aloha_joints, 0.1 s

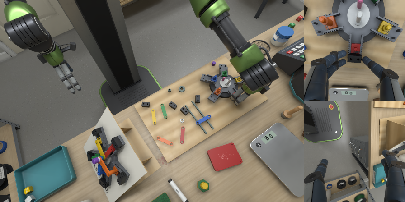R joints 0 -43 129 0 -109 0, 191 -221 164, 29 0 -96, 96 0 29, 126, tips 0 -75 146, 12 74 147, -12 74 147. L joints 6 28 40 -42 -70 -82, 583 343 57, -3 -2 -100, 1 100 -2, 38, tips 0 28 146, 12 -28 147, -12 -27 147. Torso joints 769. Base. Camera 685 -86 697, -40 15 -90, 50 86 -8
[0.110, 0.481, 0.703, -0.728, -1.221, -1.424, 0.30, 0.000, 0.028, 0.146, 0.012, -0.028, 0.147, -0.012, -0.027, 0.147, 0.005, -0.746, 2.247, 0.000, -1.899, -0.004, 1.00, 0.000, -0.075, 0.146, 0.012, 0.074, 0.147, -0.012, 0.074, 0.147, 0.769, 0.000, 0.000, 0.000]

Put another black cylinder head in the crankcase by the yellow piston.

[0.095, 0.419, 0.886, -0.704, -1.346, -1.447, 0.30, 0.000, 0.027, 0.146, 0.012, -0.027, 0.147, -0.012, -0.027, 0.147, 0.006, -0.747, 2.247, -0.001, -1.899, -0.005, 1.00, 0.000, -0.075, 0.146, 0.012, 0.074, 0.147, -0.012, 0.074, 0.147, 0.769, 0.000, 0.000, 0.000]
